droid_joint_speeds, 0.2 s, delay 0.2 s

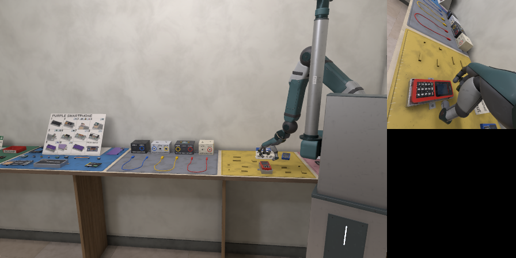R joints -74 39 134 -30 -3, 164 424 911, 4 -1 -100, 22 98 0, 35, tips 16 12 111, 15 82 112, 6 43 74. Torso joints 743. Base. Camera -1216 -21 1405, 80 56 -22, 57 -82 -1

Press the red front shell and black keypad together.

[-0.02, 0.02, 0.00, -0.02, 0.01, 0.74, 0.002, 0.058, -0.027, 0.007, -0.062, -0.027, 0.000, 0.000, 0.000, 0.000, 0.000, 0.000, 0.00]
